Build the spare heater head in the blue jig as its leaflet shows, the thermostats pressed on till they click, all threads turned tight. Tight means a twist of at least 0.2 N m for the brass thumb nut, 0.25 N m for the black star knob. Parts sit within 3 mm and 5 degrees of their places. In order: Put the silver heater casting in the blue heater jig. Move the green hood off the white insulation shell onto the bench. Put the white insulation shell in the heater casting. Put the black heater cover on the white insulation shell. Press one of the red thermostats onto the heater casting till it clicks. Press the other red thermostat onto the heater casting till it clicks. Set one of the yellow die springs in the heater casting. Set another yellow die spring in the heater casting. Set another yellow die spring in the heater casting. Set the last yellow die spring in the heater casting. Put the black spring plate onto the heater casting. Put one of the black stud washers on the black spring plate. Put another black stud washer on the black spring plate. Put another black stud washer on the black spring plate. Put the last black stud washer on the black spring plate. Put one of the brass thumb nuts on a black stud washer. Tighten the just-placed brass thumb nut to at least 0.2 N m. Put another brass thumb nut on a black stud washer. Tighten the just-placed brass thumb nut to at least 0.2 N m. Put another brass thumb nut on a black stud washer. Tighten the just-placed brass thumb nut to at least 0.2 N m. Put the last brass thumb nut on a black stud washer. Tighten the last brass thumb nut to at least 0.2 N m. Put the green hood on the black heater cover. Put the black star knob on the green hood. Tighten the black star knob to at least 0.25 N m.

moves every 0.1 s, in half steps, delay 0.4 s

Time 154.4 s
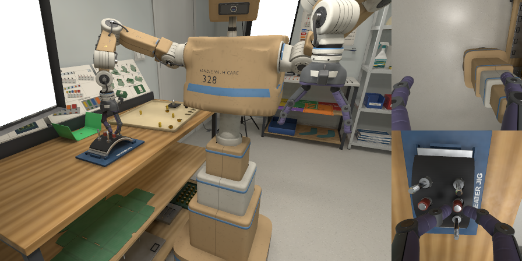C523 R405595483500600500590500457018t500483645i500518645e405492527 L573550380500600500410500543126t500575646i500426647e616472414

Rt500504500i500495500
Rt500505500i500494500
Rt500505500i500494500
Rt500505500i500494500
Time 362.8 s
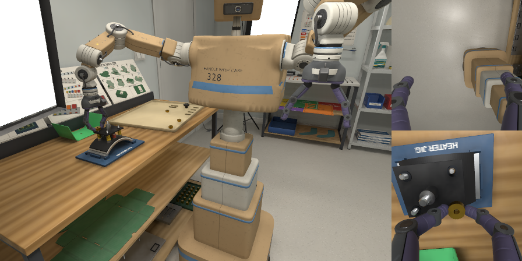C523 R389590481500600500443500417020t500481645i500518646e410496527 L578550389500600500410500543126t500575646i500426647e621471423

R503496502500384500500
R502496501500384500500
R502496501500384500500
R502496501499382502500i500501500
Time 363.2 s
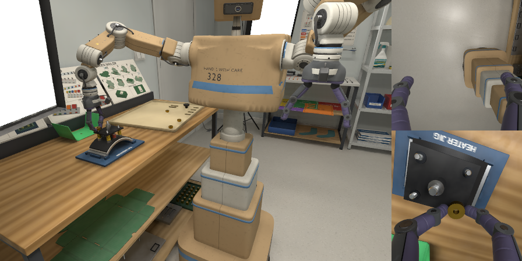C523 R389590481500600500513500401024t500479646i500519646e411494526 L578551389500600500410500543126t500575646i500426647e621471423

R502496504499386502500
R503496502500398500500t500504500i500497500
R503496502502476501500t500503499i500495499
R502496501500560500500t500503500i500497500
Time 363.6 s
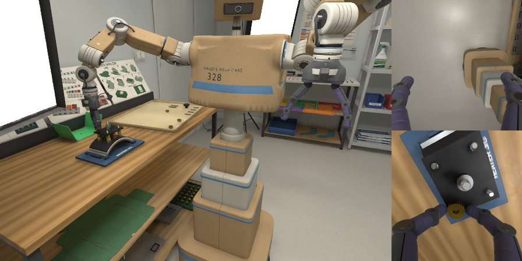C523 R389590481501600500575500434026t500478646i500521646e413490524 L578551389500600500410500543126t500575646i500426647e621471423

R502496501500606500500t500503499i500496499
R500498503500616500500t500508497i500489496
R503498502500616500500t500512495i500482493
R503496502500618500500t500511496
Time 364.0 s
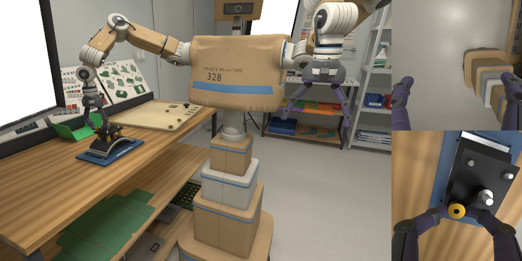C523 R389590481500600500592500460023t500479646i500519646e414489523 L578551389500600500410500543126t500575646i500426647e621471423

R503496502500618500500t500512496
R503496502500616500500
R503496502500616500500
R503496500500602500500t500509497i500487495
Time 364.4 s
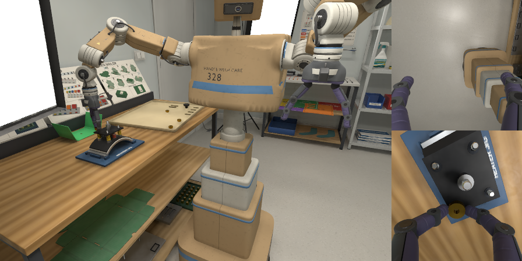C523 R389590481500600500543500409020t500481645i500518646e412493525 L578551389500600500410500543126t500575646i500426647e621471423

R503496500500526500500t500503499i500495499
R504496501500440500500t500499500i500501500
R504496501500392500500t500498500i500502500
R503498502500382500500
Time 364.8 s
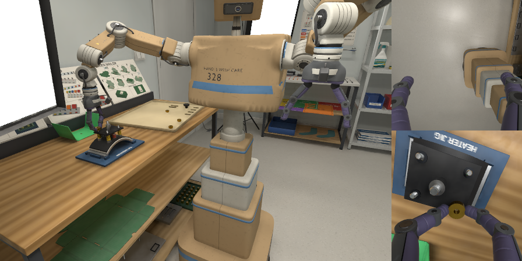C523 R389590481500600500462500407020t500481645i500518646e410496527 L578550389500600500410500543126t500575646i500426647e621471423

R502496501499382502500e506490489
R502496501499386502500
R502496501500386500500
R502496501500382500500
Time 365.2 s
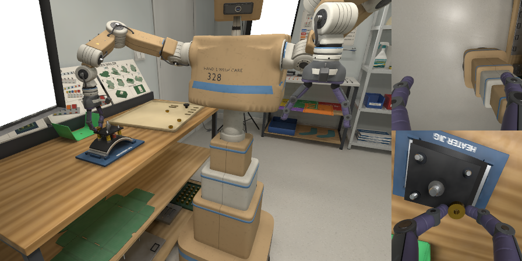C523 R389590481500600500502500400024t500479646i500520646e411493525 L578551389500600500410500543126t500575646i500426647e621471423

R503496502500382500500
R503496502500400500500t500503501i500502501
R503496502500476500500t500504499i500494499
R502498501499562502500t500508497i500487496
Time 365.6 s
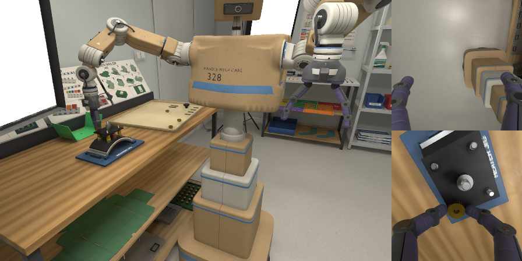C523 R389590481500600500582500443025t500479645i500520646e413490524 L578551389500600500410500543126t500575646i500426647e621471423

R502498501500608500500t500511495i500481493
R503498502500618500500t500511496i500484494
R503496502500616500500t500512496i500483494
R503496502500616500500
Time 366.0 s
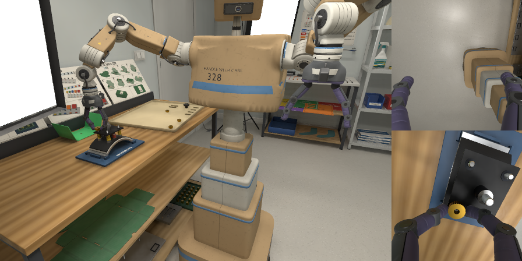C523 R389590481500600500592500461021t500480645i500518646e413489523 L578551389500600500410500543126t500575646i500426647e621471423

R503496502500616500500
R503496502500616500500
R503498502500618500500
R503498500500602500500t500509497i500487495
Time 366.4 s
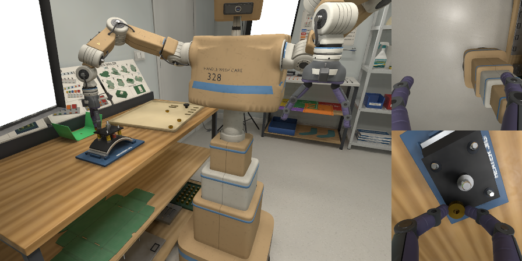C523 R389590481500600500533500406020t500481645i500517646e411493525 L578551389500600500410500543126t500575646i500426647e621471423

R504496501500524500500t500503499i500495499
R504496501500438500500t500499500i500501500
R503496500500394500500t500498500i500502500
R502498501500386500500
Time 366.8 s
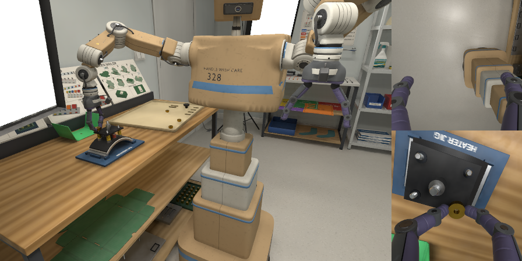C523 R389590481500600500455500411020t500481645i500518646e410496527 L578550390500600500410500543126t500575646i500426647e621471423

R502496501500382500500
R503496502500384500500e506490489
R502496501500384500500
R502496501500384500500
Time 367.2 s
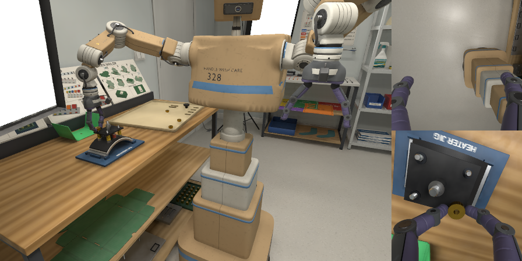C523 R389590481500600500502500400024t500479646i500520646e411493525 L578551389500600500410500543126t500575646i500426647e621471423

R502496501499384502500
R503496502499400502500t500503501i500501501
R503496502500476500500t500504499i500494499
R503498502500562500500t500509497i500486496
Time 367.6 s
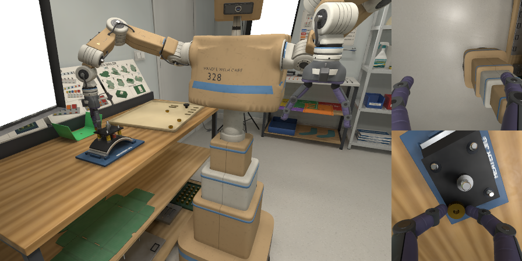C523 R389590481501600500576500435025t500479645i500520646e413490523 L578550389500600500410500543126t500575646i500426647e621471423

R503498502500606500500t500512495i500481493
R502496501500618500500
R502496501500616500500t500513495i500483493
R503498502500616500500
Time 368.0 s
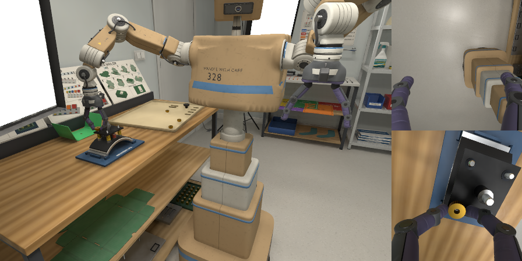C523 R389590481500600500592500461021t500481646i500518646e413489523 L578551389500600500410500543126t500575646i500426647e621471423

R503496502500616500500t500512496
R503496502500618500500
R503496502500616500500
R503496502500606500500
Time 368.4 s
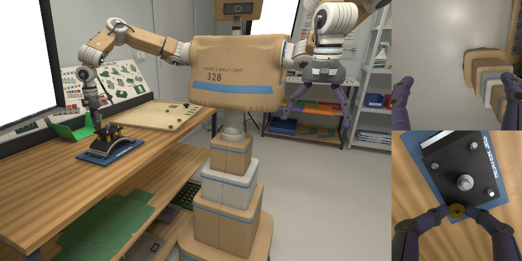C523 R389590481500600500533500406019t500481645i500517646e411493525 L578551389500600500410500543126t500575646i500426647e621471423

R504496501500568500500
hold
hold
R503496500500500500500
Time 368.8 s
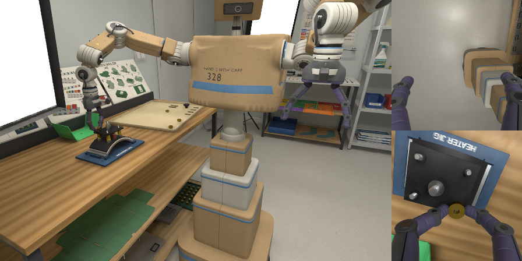C523 R389590481500600500462500407019t500481645i500518646e410496527 L578551389500600500410500543126t500575646i500426647e621471423

hold
hold
R504496501499454502500t500509497i500487496
R504496501499408502500t500503499i500495499
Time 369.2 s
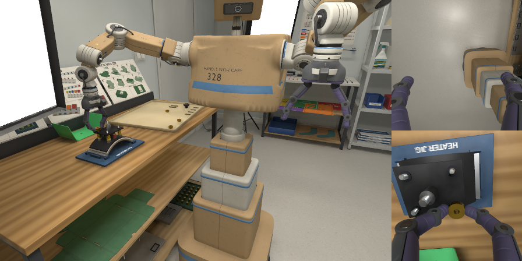C523 R389590481500600500443500418019t500481645i500517646e410497526 L578550390500600500410500543126t500575646i500426647e621471423

R503496502500386500500t500499500i500501500
R503498502500384500500t500497500i500502500
R502498501500384500500t500498500
R502496501500384500500e507490488
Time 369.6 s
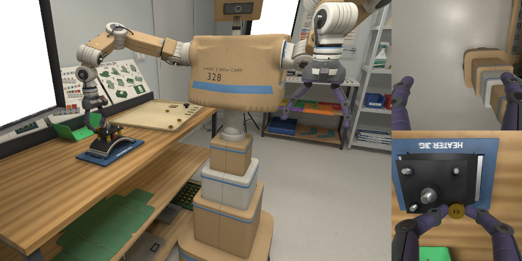C523 R389590481500600500481500402021t500481646i500518646e410495526 L578550390500600500410500543126t500575646i500426647e621471423

R502496501500386500500
R503496502500384500500i500501500
R503496502500384500500
R503496502499398502500t500504500i500498500
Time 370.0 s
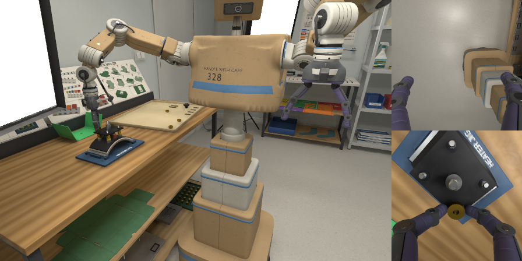C523 R389590481500600500551500414025t500478646i500520646e412492525 L578551389500600500410500543126t500575646i500426647e621471423

R503496502499476502500t500503499i500495499
R500496503500562500500t500503500i500497500
R502498501500608500500t500503499i500495499
R502498501500614500500t500509497i500488496
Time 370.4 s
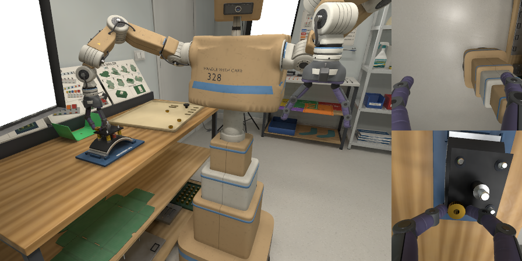C523 R389590481501600500597499477025t500479646i500520646e414489523 L578551389500600500410500543126t500575646i500426647e621471423

R503498502500614500500t500512495i500482492
R503496502500618500500i500483493
R502496501500616500500t500513496i500482493
R503496502500618500500
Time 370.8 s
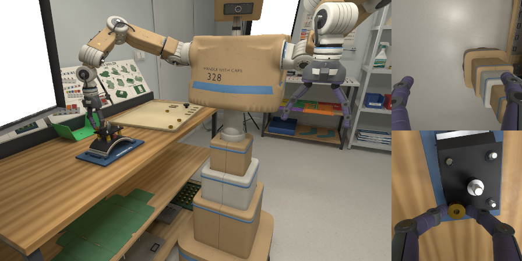C523 R389590481500600500560500420021t500481645i500518646e412491524 L578551389500600500410500543126t500575646i500426647e621471423

R503496502500614500500
R502496501500602500500t500509497i500486495
R502496501500524500500t500503499i500495499
R504496501499438502500t500499500i500501500
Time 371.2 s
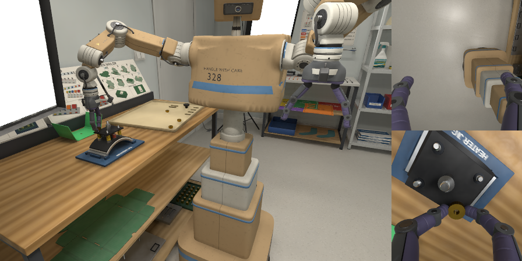C523 R389590481500600500481500402019t500482646i500518646e411495526 L578551389500600500410500543126t500575646i500426647e621471423

R504496501499394502500t500497500i500502500
R502498501500384500500
R502496501500384500500
R502496501500382500500e506490489
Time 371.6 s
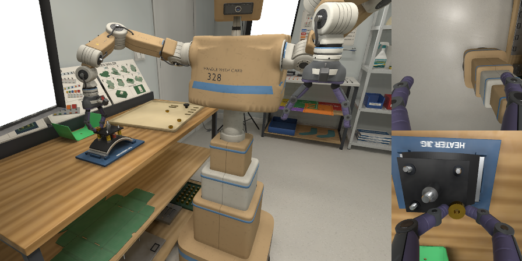C523 R389590481500600500471500404021t500480646i500519646e410495527 L578551389500600500410500543126t500575646i500426647e621471423

R503496502500386500500i500501500
R503498502500382500500
R503496502500386500500i500501500
R502496501500400500500t500504500i500497500
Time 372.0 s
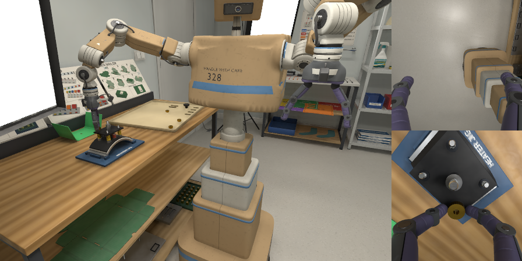C523 R389590481500600499551499414025t500478646i500520646e412492525 L578551389500600500410500543126t500575646i500426647e621471423

R502496501500474500500t500503499i500495499
R502496501499560502500t500503500i500497500
R502498501499606502500t500504499i500496499
R503498502500618500500t500508497i500488496
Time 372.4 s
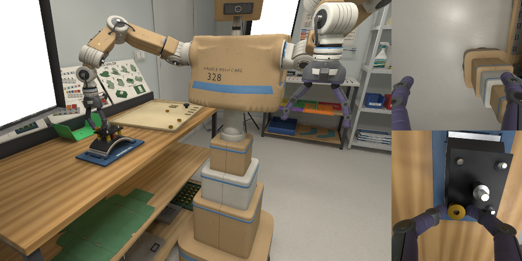C523 R389590481501600500598499480024t500479646i500520646e414489523 L578551389500600500410500543126t500575646i500426647e621471423

R503498502500618500500t500513495i500482493
R503498502500618500500
R503496502500616500500t500513495i500482493
R503496502500614500500
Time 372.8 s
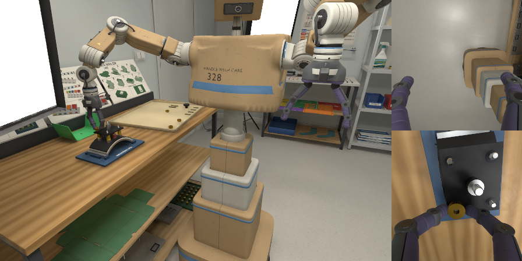C523 R389590481500600499569499427022t500480646i500519646e412492525 L578551389500600500410500543126t500575646i500426647e621471423

R504496501500618500500
R504496501500600500500t500509497i500486495
R504496501500524500500t500503499i500495499
R504496501500438500500t500499500i500501500
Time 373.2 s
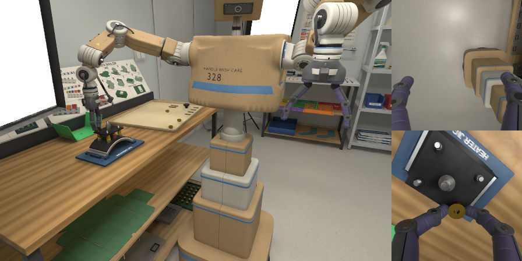C523 R389590481500600500491500400020t500481645i500518646e411495526 L578551389500600500410500543126t500575646i500426647e621471423

R504496501500392500500t500498500i500502500
R502496501500382500500t500498500
R500496503500386500500
R502496501500384500500
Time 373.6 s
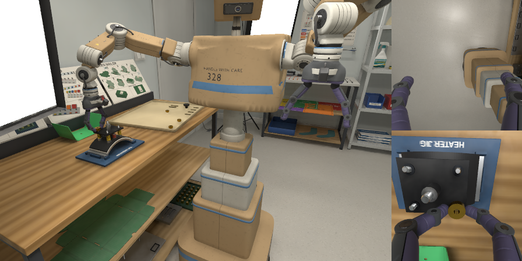C523 R389590481500600500481500402023t500480646i500519646e410496526 L578551389500600500410500543126t500575646i500426647e621471423

R503498502500384500500i500501500e506490489
R503496502500382500500
R503496502500382500500i500501500
R502496501500400500500t500504500i500497500
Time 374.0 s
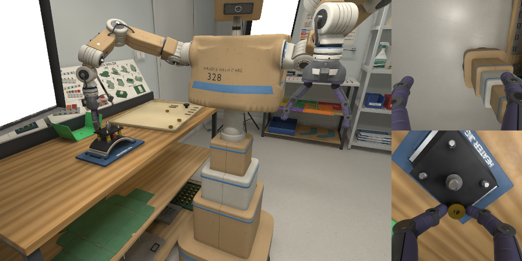C523 R389590481500600500559500419025t500478646i500521646e412492525 L578551389500600500410500543126t500575646i500426647e621471423

R502496501500476500500t500503499i500495499
R502496501500562500500t500503500i500497500
R502498501499608502500t500503499i500496499
R503498502499616502500t500508497i500489496
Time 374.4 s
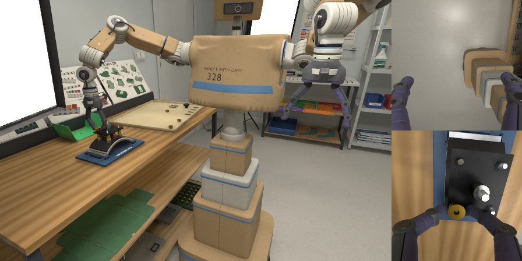C523 R389590481501600500597499477025t500479646i500521646e413489523 L578551389500600500410500543126t500575646i500426647e621471423

R503498502500614500500t500512496i500482493
R503496502500614500500
R502496501500618500500t500512496i500483494
R503496502500618500500
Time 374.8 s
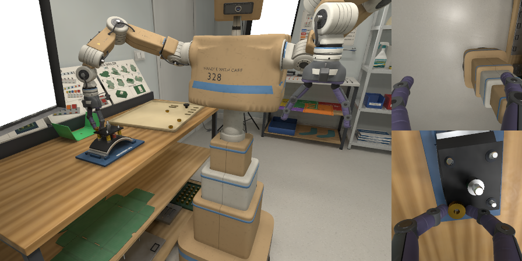C523 R389590481500600499560500420021t500481645i500518646e412492525 L578551389500600500410500543126t500575646i500426647e621471423

R502496501500618500500
R502498501500608500500
R502496501500570500500
R503496502499528502500
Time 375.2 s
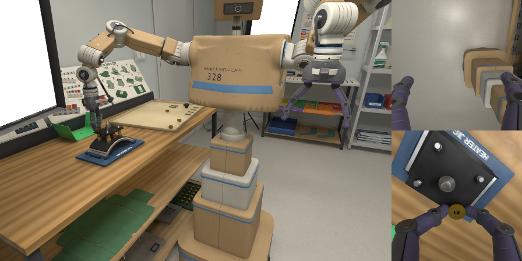C523 R389590481500600500491500400020t500482645i500518646e411495526 L578551389500600500410500543126t500575646i500426647e621471423

hold
hold
R502496501501454498500t500509497i500487495
R502496501501408498500t500503499i500495499
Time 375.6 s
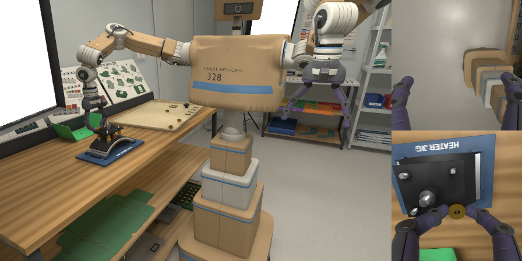C523 R389591481499600500443499418020t500482645i500518646e410497527 L578551389500600500410500543126t500575646i500426647e621471423

R503496500500384500500t500499500i500501500
R504496501500382500500t500498500i500503500
R503496502500384500500e507488488
R502496501500386500500t500499500
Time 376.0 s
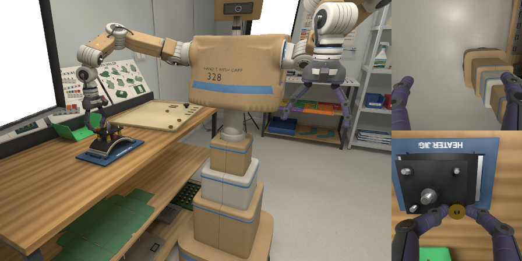C523 R389591481500600500470500404020t500481646i500518646e410496526 L578551389500600500410500543126t500575646i500426647e621471423

R502498501500386500500
R502496501502384501500
R503496502500384500500
R503496502500400500500t500503500i500497500
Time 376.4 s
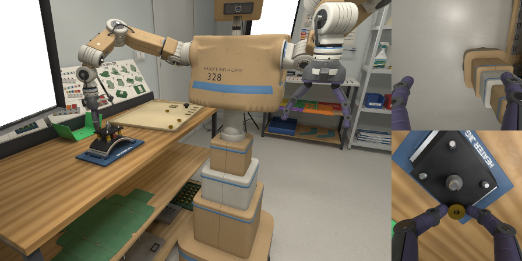C523 R389591481500600500560500420025t500479646i500521646e412493525 L578551389500600500410500543126t500575646i500426647e621471423

R502496501500476500500t500503499i500496499
R502496501500562500500t500503500i500497500
R502498501500606500500t500503499i500496499
R503498502500614500500t500508497i500488496
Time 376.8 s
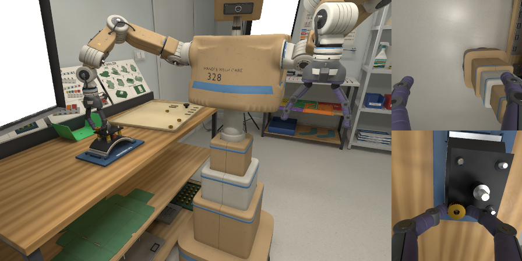C523 R389590481500600500597500477025t500479646i500521646e414489522 L578551389500600500410500543126t500575646i500426647e621471423

R503498502500618500500t500512495i500482493
R503496502500616500500
R503496502500618500500t500512496
R502496501500616500500
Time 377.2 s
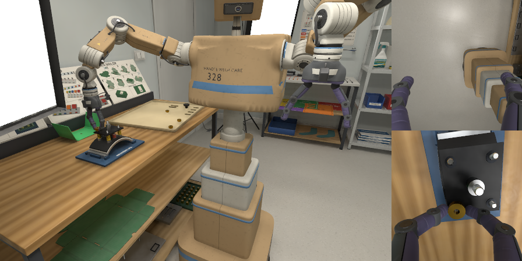C523 R389591481500600500568500427021t500481646i500519646e412491524 L578551389500600500410500543126t500575646i500426647e621471423

R503496502500614500500
R503496502500602500500t500509497i500487496
R502496501500524500500t500503499i500495499
R503496500500438500500t500499500i500501500
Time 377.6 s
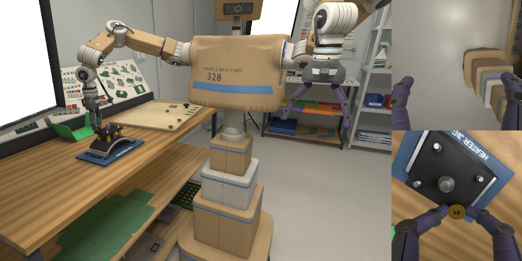C523 R389591481501600500481500402020t500481645i500518646e411495526 L578551389500600500410500543126t500575646i500426647e621471423

R503496500500392500500t500498500i500502500e505492486
R503496502500384500500
R503498502500384500500
R503496502500384500500
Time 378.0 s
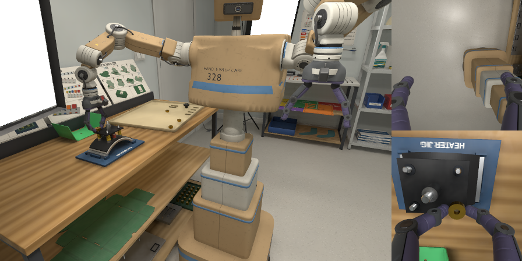C523 R389591481501600500471500404022t500480646i500519646e410496526 L578550389500600500410500543126t500575646i500426647e621471423

R502496501499384502500
R502496501499384502500
R502496501500386500500
R503496502500400500500t500503501i500497501
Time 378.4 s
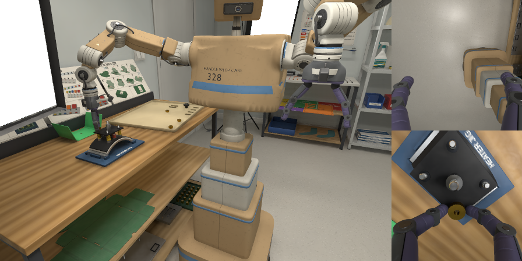C523 R389591481501600501560500420025t500479646i500521646e412493524 L578551389500600500410500543126t500575646i500426647e621471423

R503496502500476500500t500504499i500494499
R502496501499560502500t500509497i500487496
R502498501500606500500t500513495i500482493
R502498501500616500500
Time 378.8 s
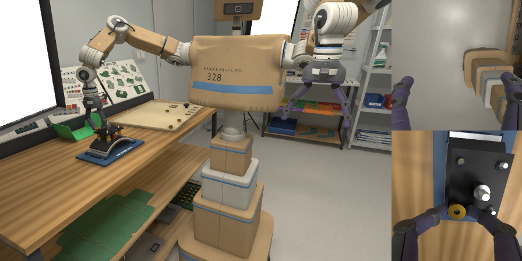C523 R389591481500600501597500477024t500480646i500520646e414489522 L578551389500600500410500543126t500575646i500426647e621471423

R502496501500618500500t500513496i500482493
R502496501500614500500
R502496501500618500500
R502498501500616500500t500512495
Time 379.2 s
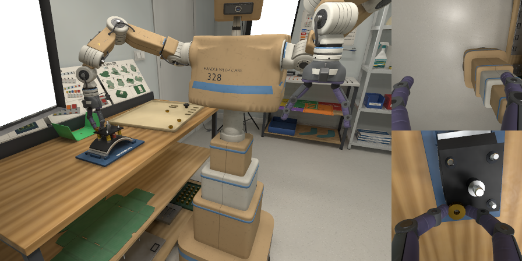C523 R389591481500600500560500420020t500482645i500518646e412492524 L578550389500600500410500543126t500575646i500426647e621471423

R502498501500616500500
R502496501500602500500t500508497i500487496
R502496501500524500500t500503499i500496499
R503498502500440500500t500499500i500501500
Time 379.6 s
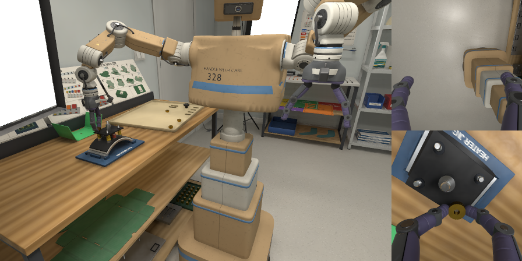C523 R389591481501600500481500402019t500482646i500518646e411495526 L578551389500600500410500543126t500575646i500426647e621471423

R503496502500394500500t500497500i500503500
R502496501500386500500i500503500e506490489
R503498502500382500500
R503498502500384500500t500499500
